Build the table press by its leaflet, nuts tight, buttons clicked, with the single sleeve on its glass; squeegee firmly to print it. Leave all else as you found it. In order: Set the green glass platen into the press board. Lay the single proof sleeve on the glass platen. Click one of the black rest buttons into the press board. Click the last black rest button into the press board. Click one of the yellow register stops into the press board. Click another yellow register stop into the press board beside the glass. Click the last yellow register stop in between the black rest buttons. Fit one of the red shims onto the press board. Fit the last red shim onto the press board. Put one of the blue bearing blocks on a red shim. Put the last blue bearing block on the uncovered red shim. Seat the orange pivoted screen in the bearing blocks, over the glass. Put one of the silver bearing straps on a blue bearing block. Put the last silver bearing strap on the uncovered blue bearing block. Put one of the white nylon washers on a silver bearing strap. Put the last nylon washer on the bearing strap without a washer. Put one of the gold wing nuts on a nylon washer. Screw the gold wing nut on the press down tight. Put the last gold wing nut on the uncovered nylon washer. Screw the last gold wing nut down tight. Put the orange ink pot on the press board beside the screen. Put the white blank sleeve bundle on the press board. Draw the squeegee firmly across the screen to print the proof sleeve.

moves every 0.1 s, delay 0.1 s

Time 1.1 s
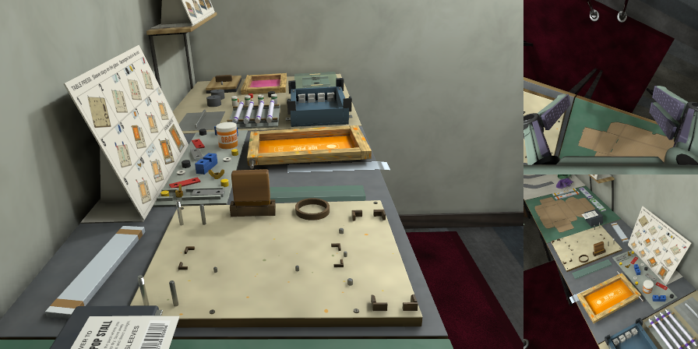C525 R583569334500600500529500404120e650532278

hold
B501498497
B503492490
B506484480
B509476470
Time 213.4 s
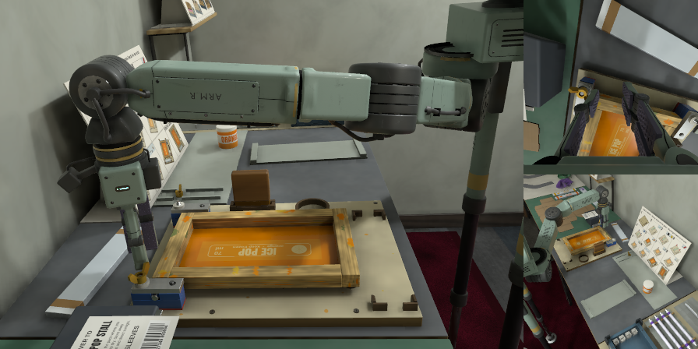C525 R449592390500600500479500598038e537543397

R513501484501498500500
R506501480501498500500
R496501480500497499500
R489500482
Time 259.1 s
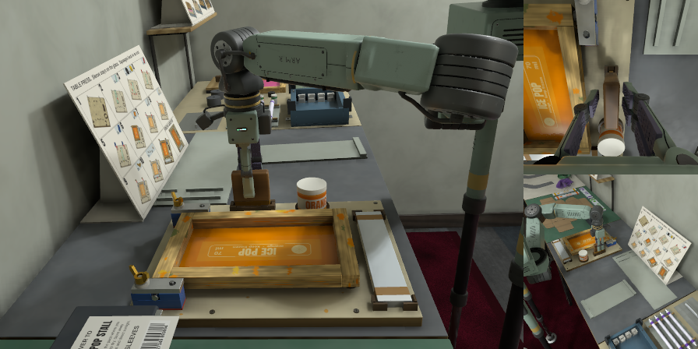C525 R487592440500600500507500600038e560535387

hold
hold
hold
hold
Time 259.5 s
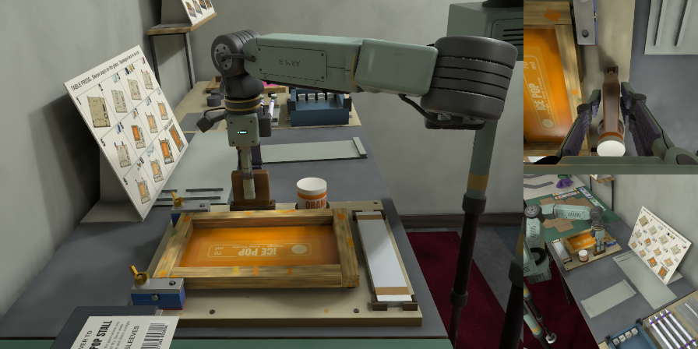C525 R487593440500600500507500600032e560536386

hold
hold
hold
R500497500
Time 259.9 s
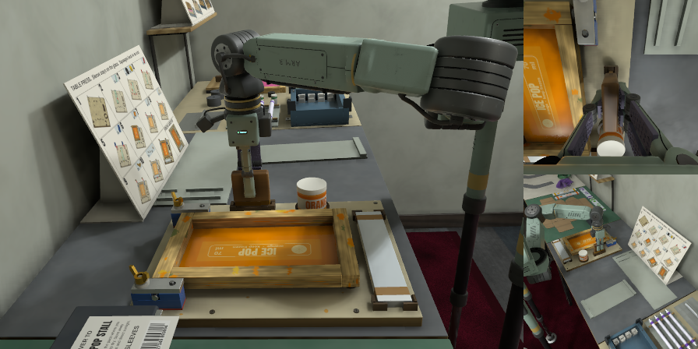C525 R487593440500600500507500600019e560536386

R500484499
R498471497500504500500
R491468488500519500500
R483472477500535500500
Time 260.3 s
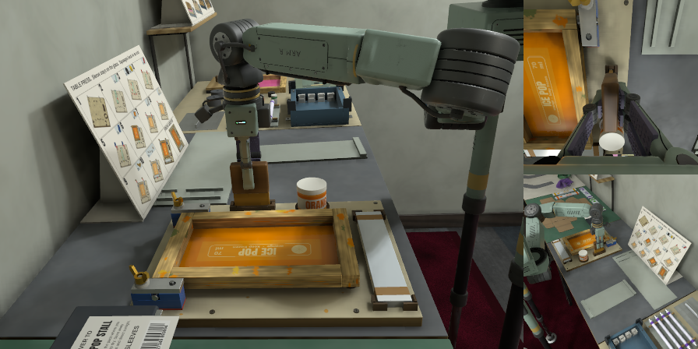C525 R487587440500600500510500600019e560533387

R478477471500543499500
R478482471499544500500
R479488472499543500500
R480495474499541500500
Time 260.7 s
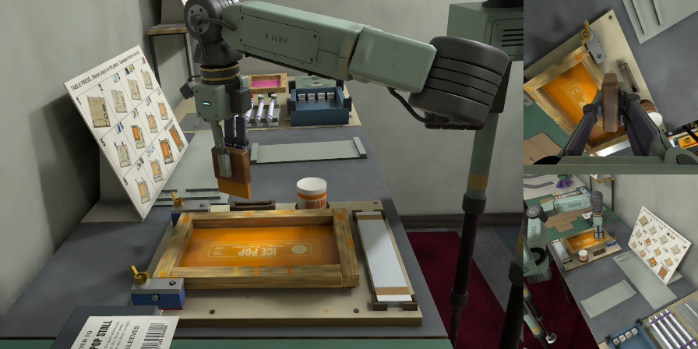C525 R479576429501600501562499578019e557537387

R479502473500542501500e493501503
R478507471500544501500e493501503
R478509469499542501500
R478511471499536501500e491506503
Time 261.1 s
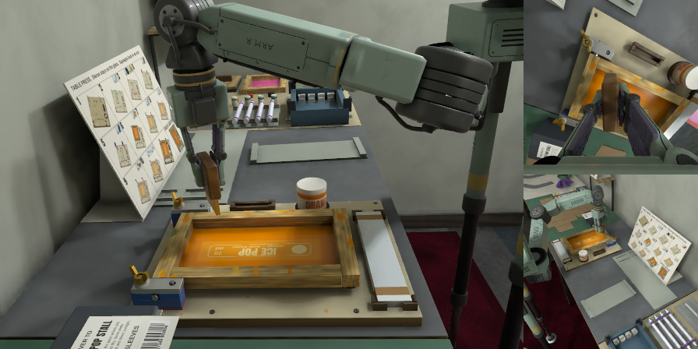C525 R471576417501600501596499527019e553539388

R482509477499522500500e494496505
R488506484e496495504
R494506492e499499501
R498508497500500501500
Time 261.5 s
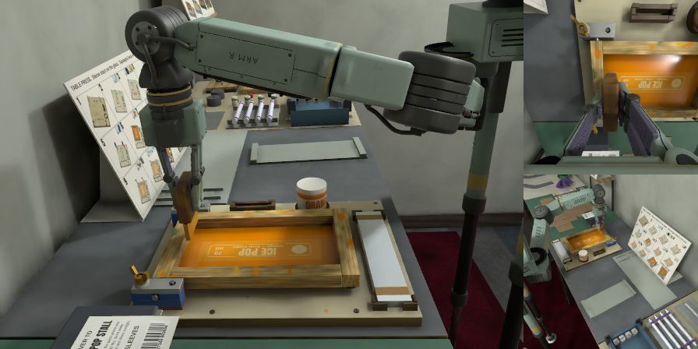C525 R464579406501600500600499493019e549540390

R500507500
R500504500
hold
hold
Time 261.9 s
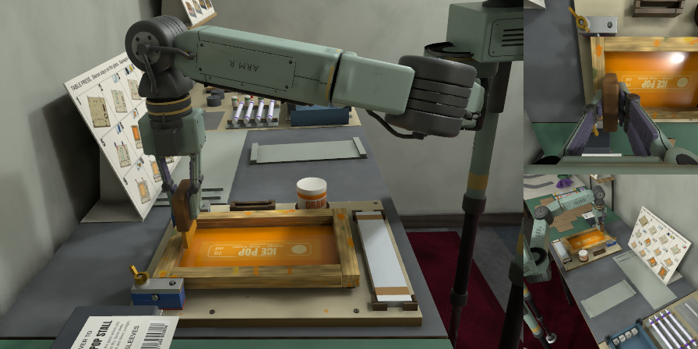C525 R463582406500600500600500493019e550541389

R500500500
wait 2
R500511500
R500522500
R500522500
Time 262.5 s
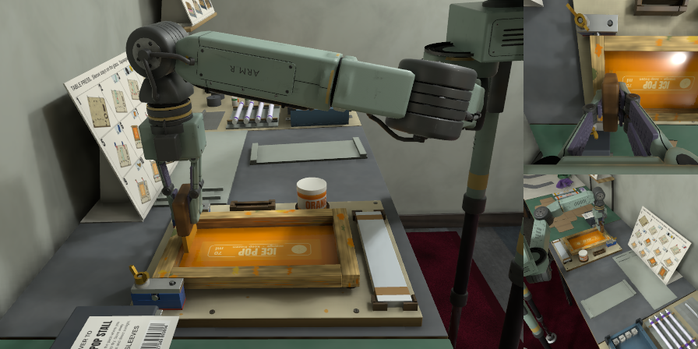C525 R463586406500600500600500493019e550542389

R502515500
R511508499
R522508498
R529508497
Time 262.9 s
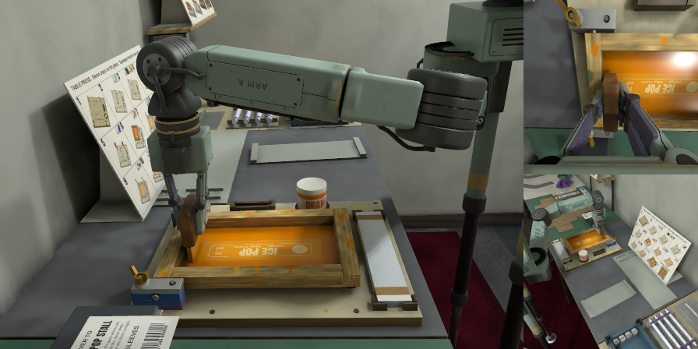C525 R466589406498600500600502493019e552544387

R531508496
R530508496
R530508497
R530508497
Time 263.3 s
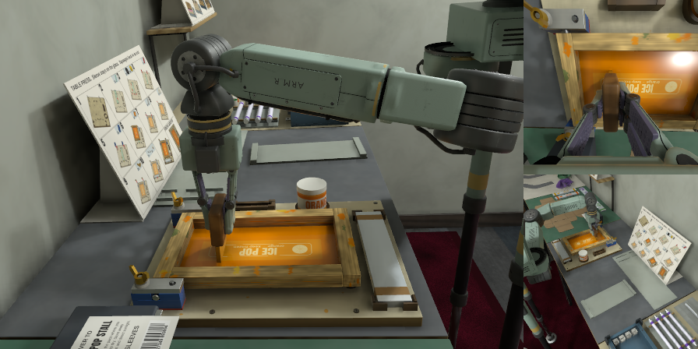C525 R477589405498600500600502493019e563544382

R530508496
R530508496
R530508496
R530508497
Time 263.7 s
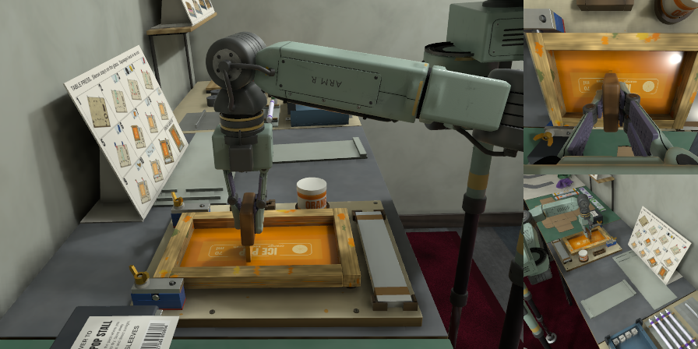C525 R489589404498600500600502493019e574545379

R530508497
R531508497
R530508496
R531508496
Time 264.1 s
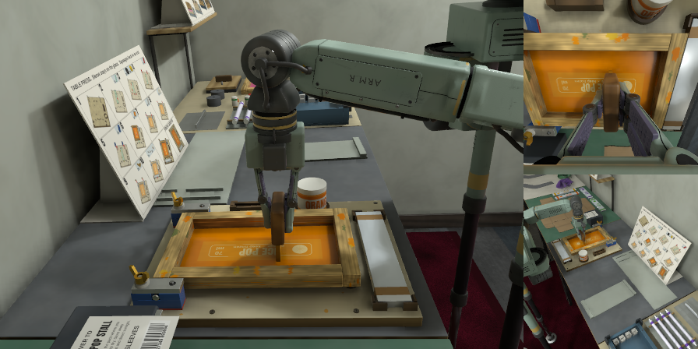C525 R501589403498600500600502493019e586545378

R531508497
R531508497
R529508497e528494503
R526508497e527486506
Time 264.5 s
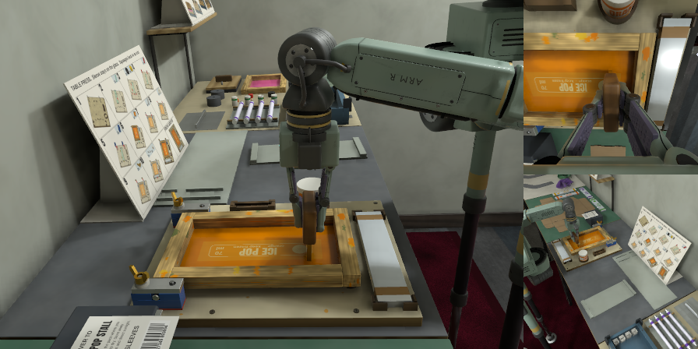C525 R513589402498600500600502493019e598547378

R522508498e521491505
R513508498e511498502
R506508499e503498501
Re499500500
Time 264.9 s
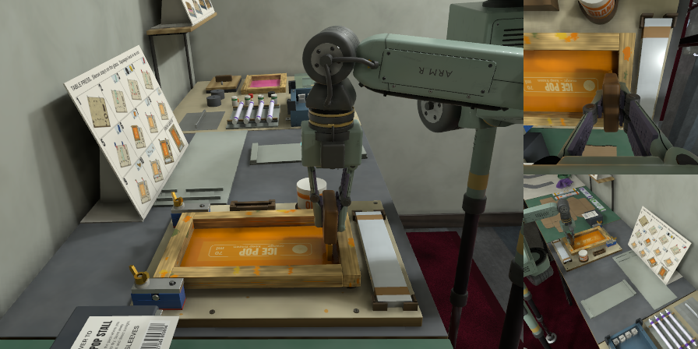C525 R519589402498600500600502493019e607543380

hold
R503505499
R503493500
R500479502500498498500
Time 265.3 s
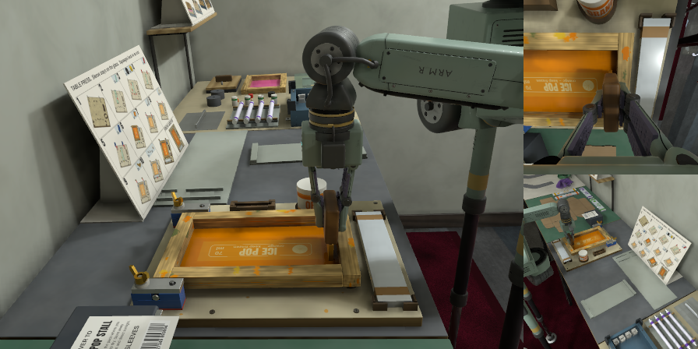C525 R520589401499600500600501493019e607543380

R490473512500485499500
R482478522500471500500
R478487527500465500500e472482504
R478493528500464500500e470491501
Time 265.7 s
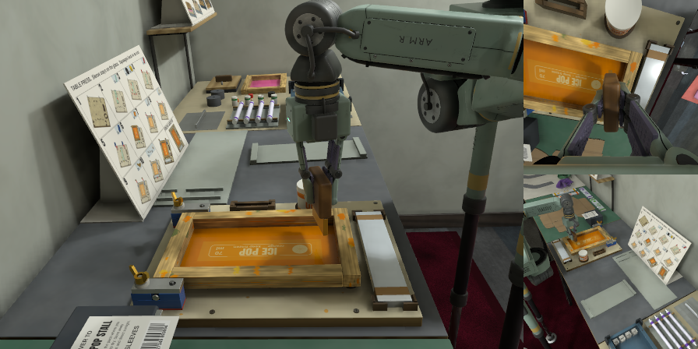C525 R515580408500600500598500521019e602534382

R476497530500461500500e466496501
R474498533500457501500e462497503
R474500533500457501500e461501503
R473501533500456501500e460501505
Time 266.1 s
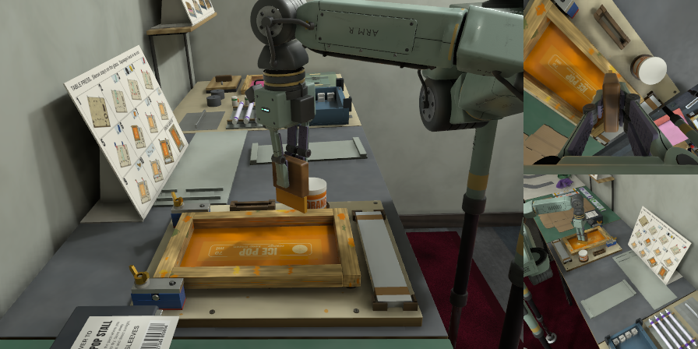C525 R504578421501600500569500572019e587531383

R475502531500459500500e461503506
R477503529500463500500e466502507
R480507525500472501500e473499508
R483511521500482501500
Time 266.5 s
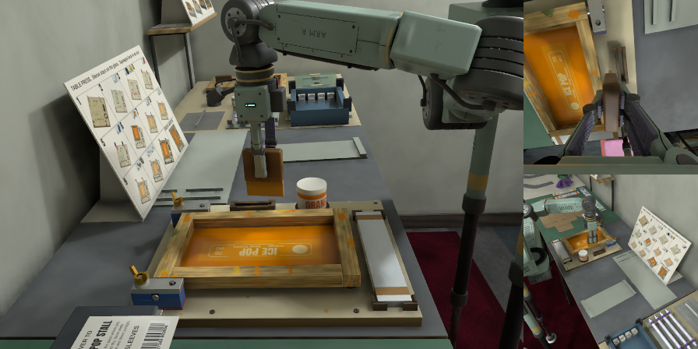C525 R493579433501600500519500598019e570531385

R486513518501491501500
R490513514
R494512508
R498511503
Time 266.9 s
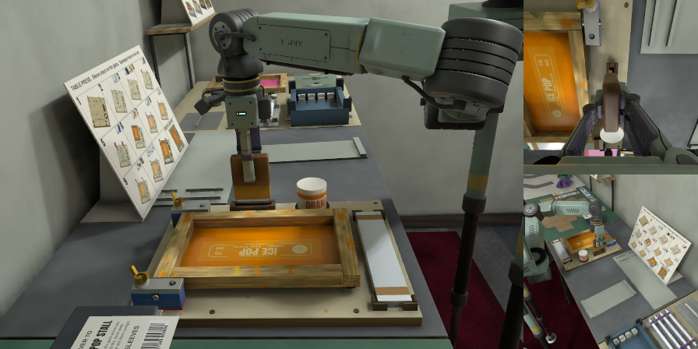C525 R488584440500600500507500600019e561531388

R500513500
R501514499
R500513499
R500511500
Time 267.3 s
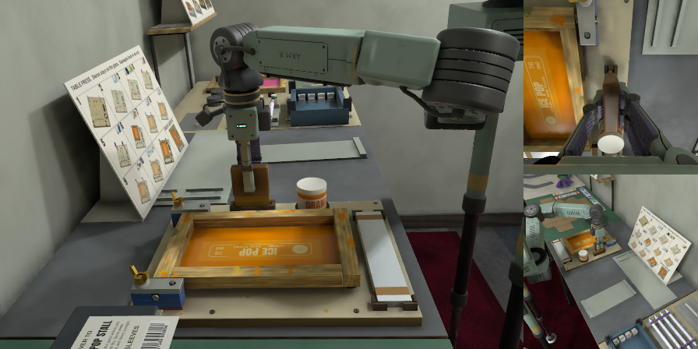C525 R487591440500600501507499600019e560534387

R500507500
hold
hold
R500500500500500500519
hold
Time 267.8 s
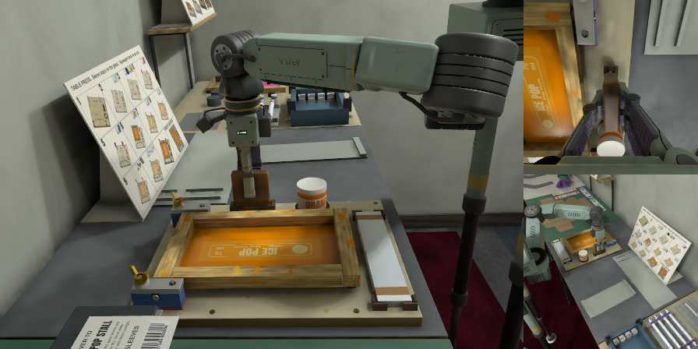C525 R487593440500600500507499600019e560535387

hold
hold
hold
hold
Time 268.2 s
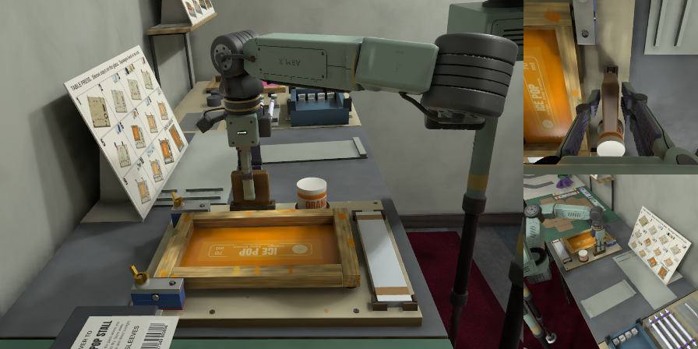C525 R487593440500600500507499600038e560535387

R500493500
R500479500
R500466500e499494503
R500459500e496499502
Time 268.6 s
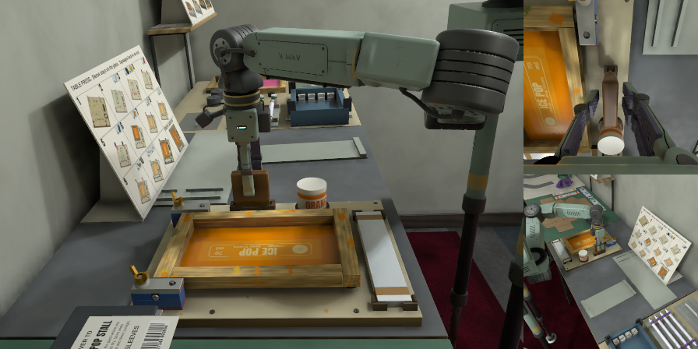C525 R487589440500600501507499600038e560533387

R500458500500500500540e497494504
R500461500499500500540e498487507
R500468501499500500540
R500479500500500499539
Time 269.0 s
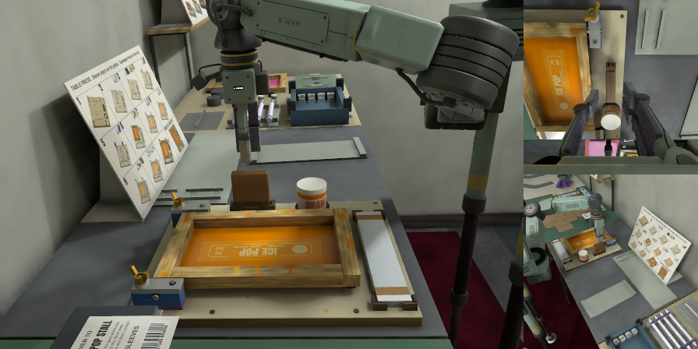C525 R488572440500600500507500600042e560530389

R500490500
R499495500500500500500
hold
hold
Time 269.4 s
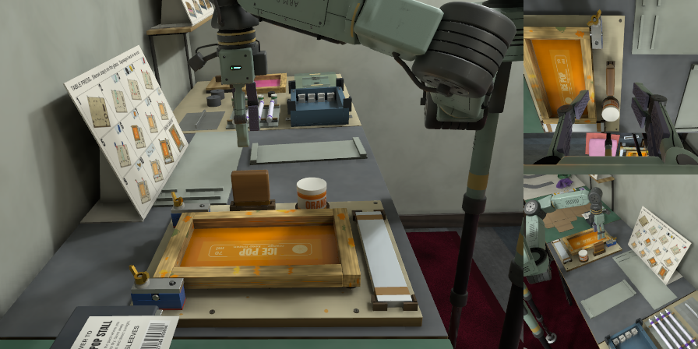C525 R487565441500600500507500600074e559528391

hold
hold
hold
hold
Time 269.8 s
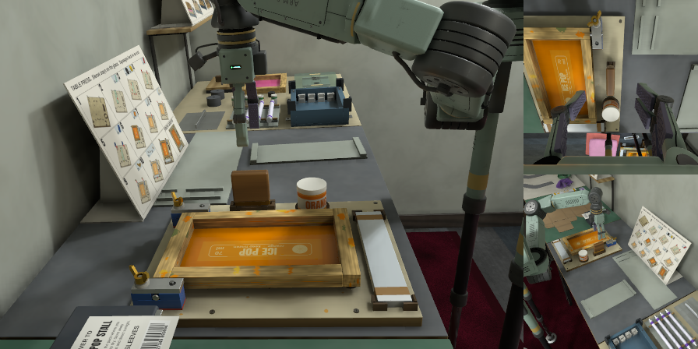C525 R487565441500600500507500600081e559528391

hold
hold
hold
hold
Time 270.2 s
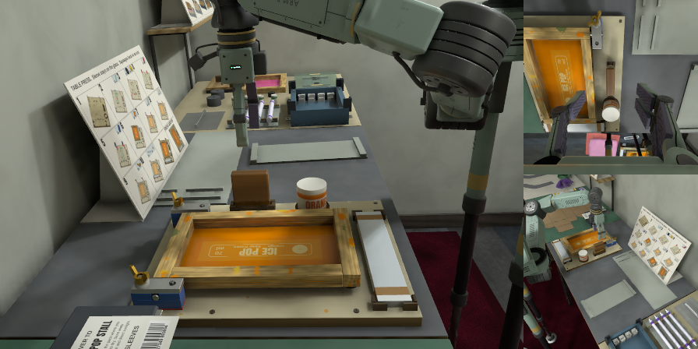C525 R487565441500600500507500600081e559528391

done
